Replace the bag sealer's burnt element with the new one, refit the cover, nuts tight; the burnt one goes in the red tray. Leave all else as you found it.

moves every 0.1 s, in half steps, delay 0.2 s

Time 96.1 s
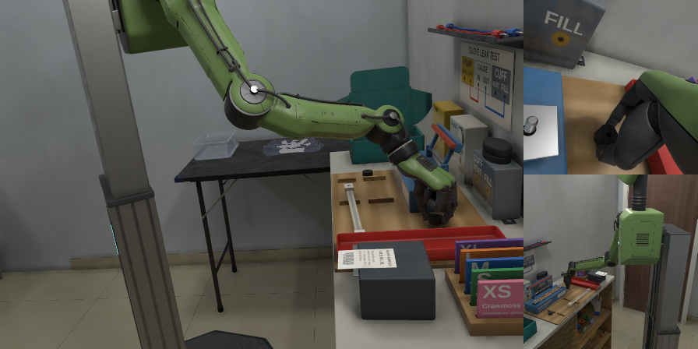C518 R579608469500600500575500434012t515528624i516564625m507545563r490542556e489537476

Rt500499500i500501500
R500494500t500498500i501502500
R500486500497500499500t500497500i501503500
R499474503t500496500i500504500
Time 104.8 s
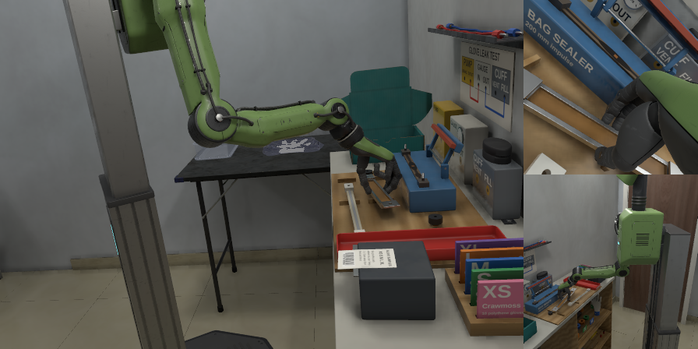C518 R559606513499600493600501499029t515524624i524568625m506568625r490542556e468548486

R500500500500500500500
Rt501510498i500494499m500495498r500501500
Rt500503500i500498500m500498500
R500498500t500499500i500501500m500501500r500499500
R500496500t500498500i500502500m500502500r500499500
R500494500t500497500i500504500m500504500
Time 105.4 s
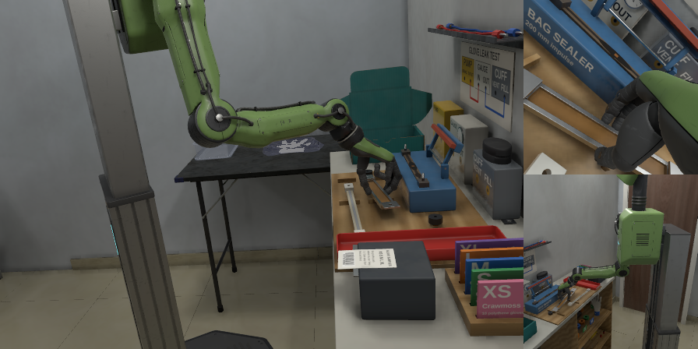C518 R559606513499600493600501499031t515523624i524569626m506569626r490543556e468548486

R500488500499500498500t500496500i500504500m500504500
R501478502t500497500i500505500m500505500r500499504
R504466505r500498507
R510460509r500499508
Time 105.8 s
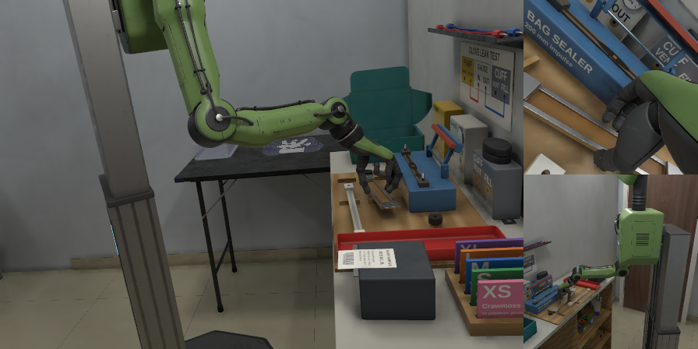C518 R559603513500600493600500499040t515519624i524574626m506574626r490542556e468547485

R518466515
R522476518500500500500r500500503
R516486513r500500502
hold
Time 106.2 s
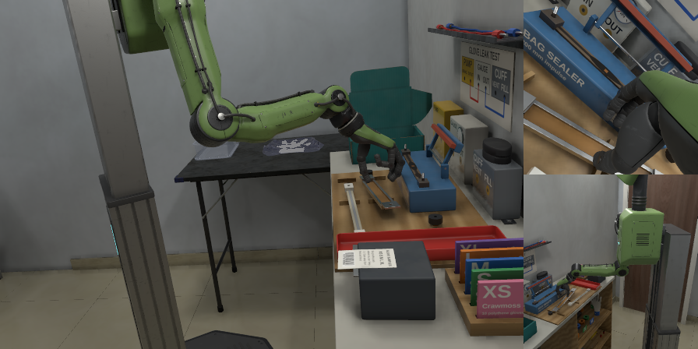C518 R562597515500600493600500499042t515519624i524576626m506576626r490541564e471547486

hold
hold
Rt500499500i499501500m500499499
Rt500493501i498509501m499490495
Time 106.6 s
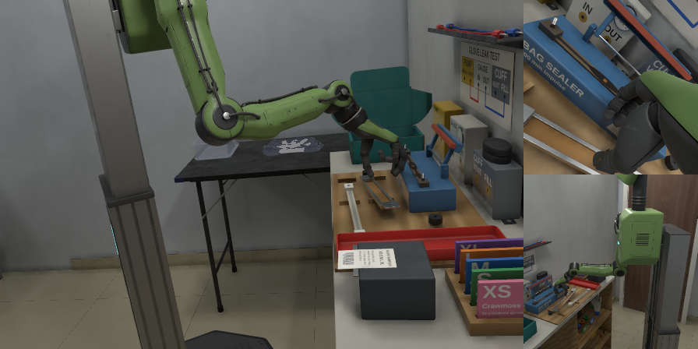C518 R563596516500600493600500499042t515519624i524576626m506576626r490540566e472548487

Rt500482501i495520501m499477480
Rt500474499i494525498m499471461
Rt500477498i493520497m501480457
Ri496517496m501491474
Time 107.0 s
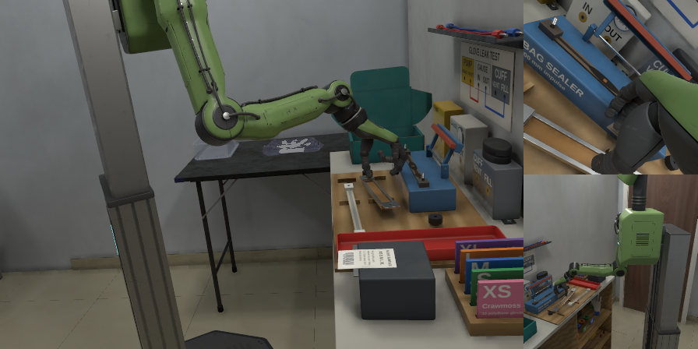C518 R563596516500600493600500499051t515507626i521587628m505557612r490540566e472548487

R507498497i496517496m501499489
Ri497519495m500500496
Rt500499500i496521493
Ri495524491
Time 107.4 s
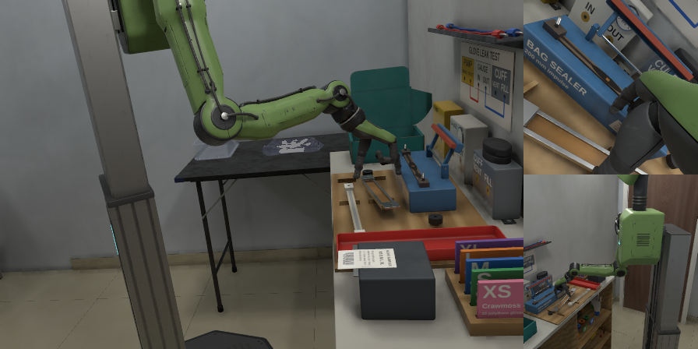C518 R562596517499600493600501500064t515488623i518592628m506544576r490540566e471548487

Ri495525490
Ri494527488
Ri494528487
Ri494530486
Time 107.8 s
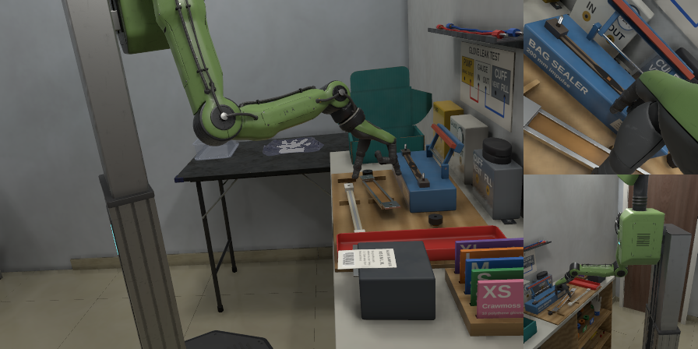C518 R561596517499600492600501500066t515488623i517594627m506544575r490540566e471548487

Ri494531485
Ri494532483
R521492492t500511501i497509496
R528488494t500516501i498496498
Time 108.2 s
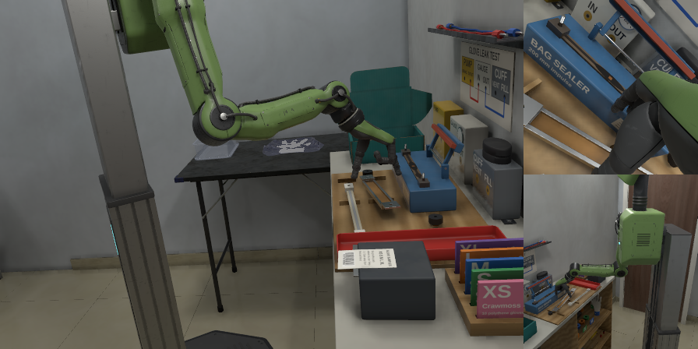C518 R561597517499600492600501500067t515488623i516596627m506544575r490540566e471548488

R535486497501504497500t500515498i499495498
R533484498501506497500t500511493i499498495
R526486501501506497500t501512485i500496485
R523488504502506499500t501510485i501493482
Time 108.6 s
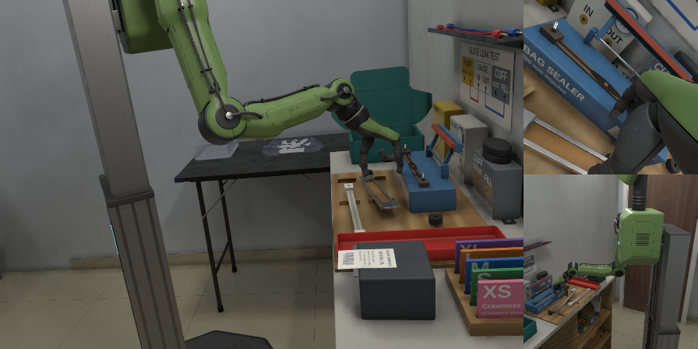C518 R566595517499600493600501498043t515506622i515585625m506544575r490540566e474548489

R519490506502506499500t501511489i501491486
R521492505504504499500t501511495i501491494
R521494505504504499500t501510498i501490499
R522494507504504499500t501510500i501488501
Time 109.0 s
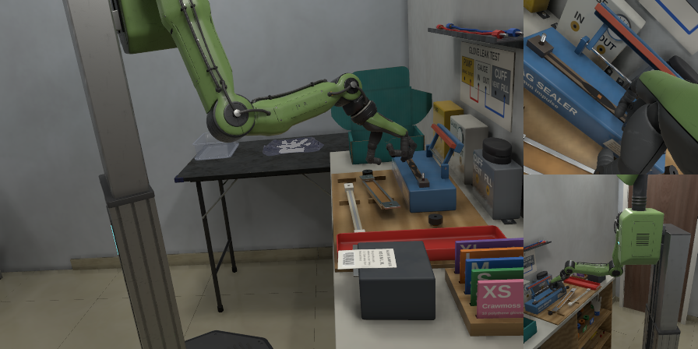C518 R570593518500600495600500495024t516520607i516575607m506544575r490540566e478547491

R522492507504504499500i501495500
R522494507503504501500i500495500
R522494509503504501500t500497500
R522498507504504500500t500499500i500498500
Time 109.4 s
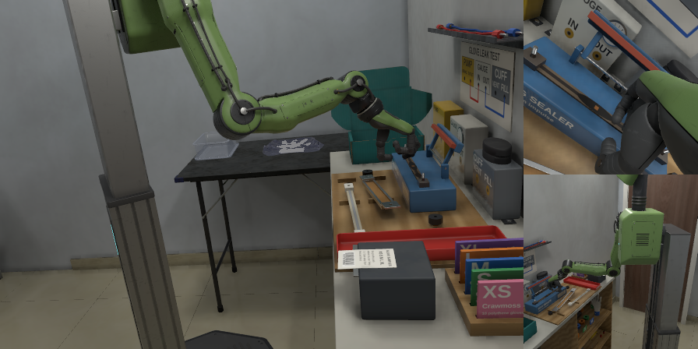C518 R575591520500600497600500491009t517530607i517565608m506543575r490540566e482547493

R522498507504504499500t500501500i500499500
R522498507504504499500t500502499i501496499m500500499
R522496507i500499500m500500499
R519500506503502501500t500501500m500501500
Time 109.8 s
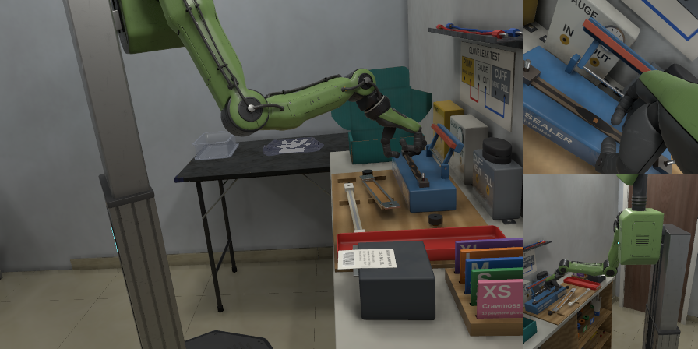C518 R579591521500600500599500489008t517530607i518563608m506543574r490540566e486546496

R517500506503502501500m500500501
hold
hold
hold
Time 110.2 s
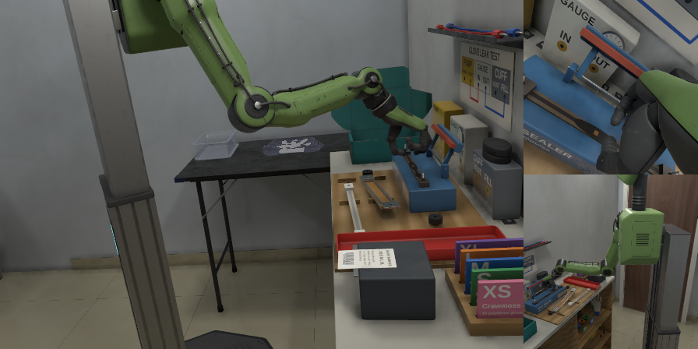C518 R582591523500600501599500487007t517531607i518563608m506543574r490540566e489545498

R505514507504500499500
R509530514506500498500
R508538516506500500500
R504536511504500500500
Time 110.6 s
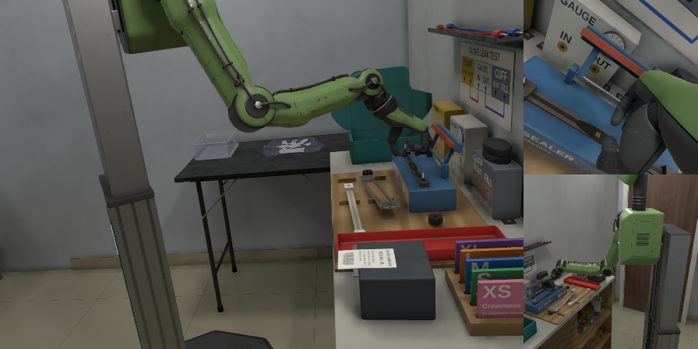C518 R583594524501600503599500487007t517531607i518563608m506543575r490540566e489545499

R502528506504500499500
R500516500
hold
R500502500
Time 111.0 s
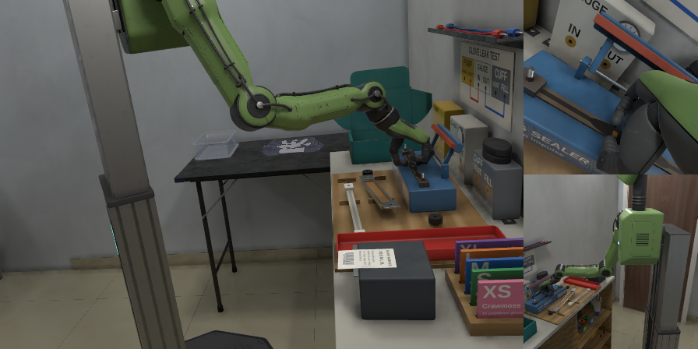C518 R584600525501600505599500487007t517531607i518563608m506543575r490540566e490546501

hold
hold
Rt500504500i500496500
Rt500505500i501495500
Ri501495500
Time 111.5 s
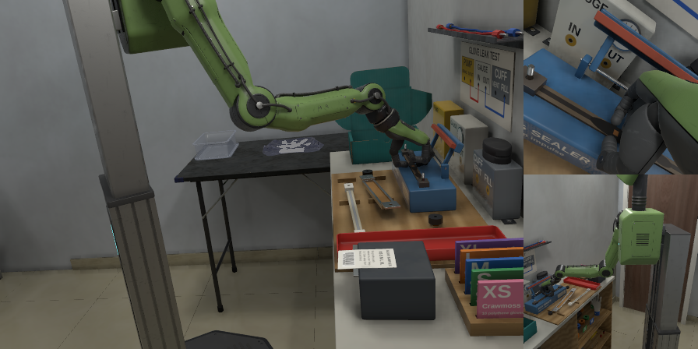C518 R584600525501600505599500487006t517532607i518562608m506543575r490540566e490546501

Rt500499499i500499499
Rt500501498i500496498m500500499r500500499
Rt501502498i501496497m500500497r500500498
Rt501503499i501495498r500500497
Rt501504499i501495498m500500497r500500497
R500498500t500505498i501494497m500500497r500500497
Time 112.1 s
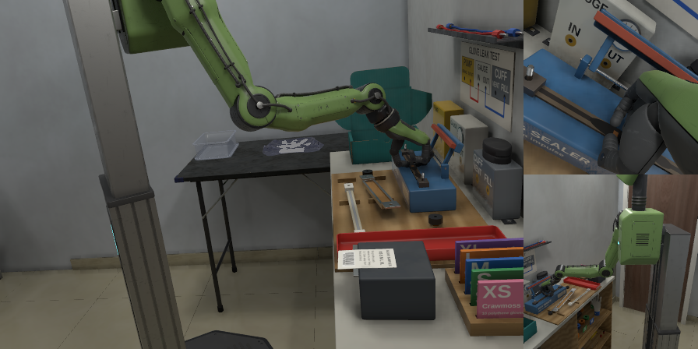C518 R584600525501600505599500487003t518534606i518561608m506543572r490540564e490545501

R502498499i501493497m500500497r500500497
Rt500506497m500500497
R502494499i501492496m500500497r500501498
R502488499t501508497i502491496m500500497r500501498
